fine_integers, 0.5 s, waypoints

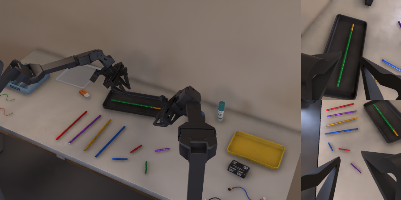R 397 -187 151, -6 59 -81, 100 9 -1, 45. L 557 51 94, 13 -53 -84, -98 -22 -2, 38. Camera -547 -661 1144, 67 36 -65, 47 -88 -1
39663,-18671,15079,-17671,-19179,-5665,4463,55653,5096,9381,21159,-17076,6476,3806

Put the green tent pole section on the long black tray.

39668,-18666,15078,-17673,-19182,-5668,4456,52151,8063,14329,21205,-17048,6460,4672
